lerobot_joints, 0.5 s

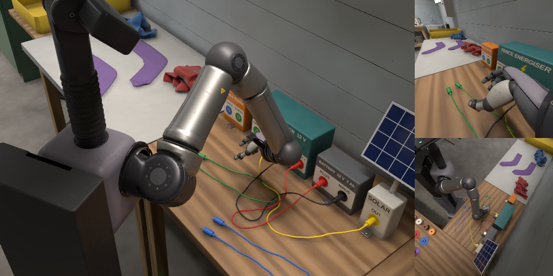R joints 130 3 -34 117 -82 79 84, 437 -185 118, -10 74 -67, 99 14 1, 30, tips 13 10 104, 13 69 105, 5 36 63, -9 34 55. Torso joints 760. Base. Camera -512 -517 974, 71 32 -63, 42 -91 0
{"j1.pos": 129.8, "j2.pos": 2.5, "j3.pos": -33.9, "j4.pos": 116.7, "j5.pos": -82.2, "j6.pos": 78.6, "j7.pos": 84.1, "grip.pos": 37, "thumb_x.pos": 12.7, "thumb_y.pos": 9.9, "thumb_z.pos": 104.4, "index_x.pos": 12.6, "index_y.pos": 68.7, "index_z.pos": 105.2, "middle_x.pos": 5.5, "middle_y.pos": 36.4, "middle_z.pos": 62.5, "ring_x.pos": -8.6, "ring_y.pos": 34.1, "ring_z.pos": 55.3, "t1.pos": 760.1, "forward.pos": 0.0, "left.pos": 0.0, "turn_left.pos": 0.0}

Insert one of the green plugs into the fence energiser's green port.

{"j1.pos": 129.0, "j2.pos": 2.1, "j3.pos": -34.0, "j4.pos": 113.9, "j5.pos": -86.4, "j6.pos": 80.1, "j7.pos": 84.7, "grip.pos": 38, "thumb_x.pos": 12.9, "thumb_y.pos": 9.9, "thumb_z.pos": 104.4, "index_x.pos": 12.5, "index_y.pos": 69.3, "index_z.pos": 105.3, "middle_x.pos": 5.5, "middle_y.pos": 36.5, "middle_z.pos": 62.3, "ring_x.pos": -8.7, "ring_y.pos": 34.1, "ring_z.pos": 55.2, "t1.pos": 760.1, "forward.pos": 0.2, "left.pos": -0.1, "turn_left.pos": 0.0}
